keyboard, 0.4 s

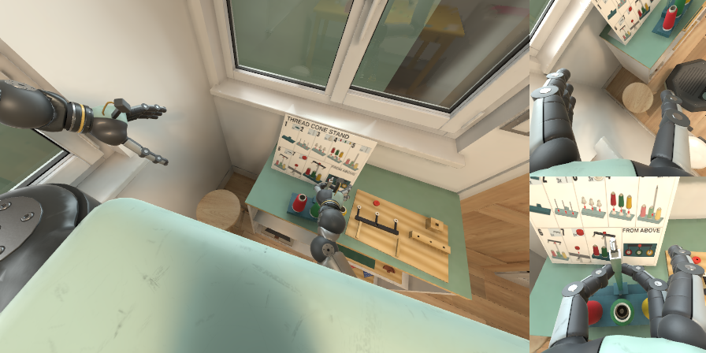R 258 637 330, 28 55 79, 94 0 -33, 6, tips 0 -13 144, 23 78 145, 0 10 146, -23 87 142. L -300 374 354, 52 75 41, 20 36 -91, 126, tips 0 76 145, 23 -74 147, 0 -74 147, -23 -74 147. Base. Camera 837, 0 86 51, 100 0 0

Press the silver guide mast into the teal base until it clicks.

R> r4 x6
